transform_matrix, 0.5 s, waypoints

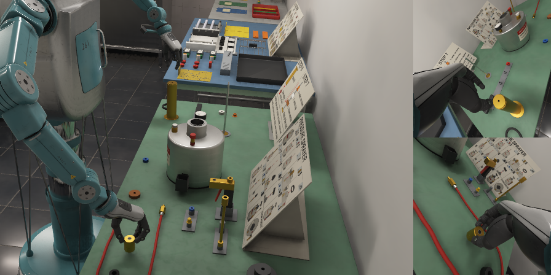R 366 -450 58, 0 0 -100, 94 35 0, 23, tips 15 25 125, 24 62 126, 6 64 125. L 330 425 250, 0 0 -100, -87 50 0, 18, tips 15 -24 124, 15 -70 125, 6 -44 74. Base. Camera 607 -1321 868, -5 88 -48, 99 10 6
right matrix: -0.346 0.938 0.001 0.366 0.938 0.346 -0.002 -0.450 -0.003 0.000 -1.000 0.058; gripper: 0.023; thumb: 0.015 0.025 0.125; index: 0.024 0.062 0.126; middle: 0.006 0.064 0.125
left matrix: -0.499 -0.866 -0.002 0.330 -0.866 0.499 0.002 0.425 0.000 0.003 -1.000 0.250; gripper: 0.018; thumb: 0.015 -0.024 0.124; index: 0.015 -0.070 0.125; middle: 0.006 -0.044 0.074
base: 0.000 0.000 0.000

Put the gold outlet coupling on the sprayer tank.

right matrix: -0.346 0.938 0.000 0.366 0.938 0.346 -0.001 -0.449 -0.001 0.000 -1.000 0.074; gripper: 0.008; thumb: 0.016 0.042 0.120; index: 0.022 0.052 0.123; middle: 0.006 0.057 0.122
left matrix: -0.499 -0.866 -0.003 0.330 -0.866 0.499 0.002 0.425 0.000 0.003 -1.000 0.250; thumb: 0.016 -0.024 0.124
